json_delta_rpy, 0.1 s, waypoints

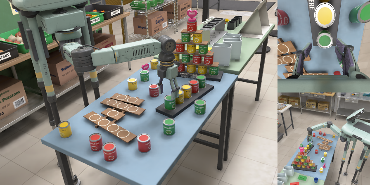R 689 282 105, 0 0 -100, 97 23 0, 72. Base. Camera 1637 -418 769, -76 43 -48, 53 84 -8

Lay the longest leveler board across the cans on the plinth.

{"arm": {"position": {"x": -4.4, "y": -28.8, "z": 19.1}, "rotation": {"roll": 0.1, "pitch": 0.4, "yaw": -7.0}}, "base": {"forward": -0.6, "left": 0.2, "turn_left": 0.0}}
